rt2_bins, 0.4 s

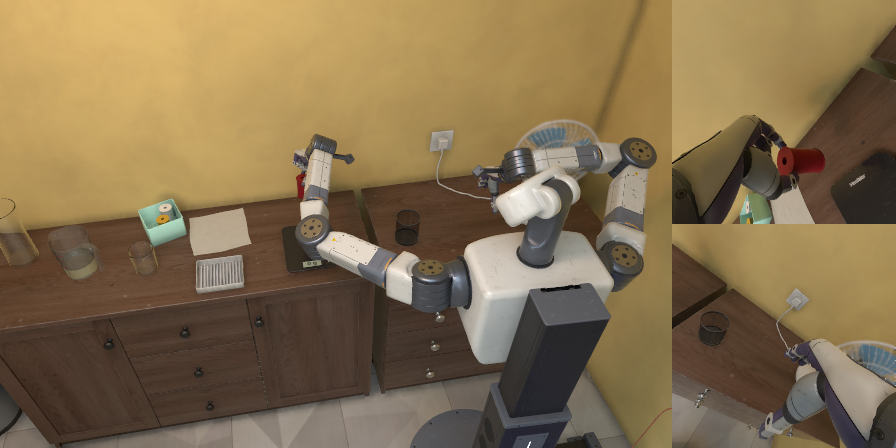R 448 -54 282, 0 0 -100, 100 0 0, 96, tips 15 -12 123, 21 106 124, 4 106 125, -13 107 122, -28 104 102. L 721 478 204, 0 38 -93, -100 1 0, 23, tips 15 -21 124, 15 -73 125, 6 -45 62, -10 -42 56, -22 -42 50. Base. Camera -749 523 1343, 73 -7 -68, -12 -99 -2

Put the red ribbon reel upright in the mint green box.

0 128 128 128 128 128 128 0 128 128 128 128 128 128 128 128 128 128 128 128 128 128 128 128 128 128 128 128 128 233 128 128 128 128 128 128 128 128 128 128 128 128 128 128 128 123 229 122
